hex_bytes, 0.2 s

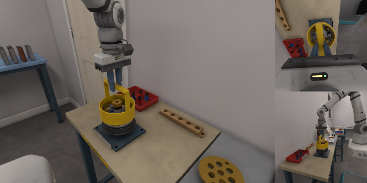R -79 238 482, 0 100 0, -74 0 -67, 17. Base. Camera 1243, -1 47 88, 100 1 0

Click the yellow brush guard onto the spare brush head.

8087FD86B8008007F1E80800800800
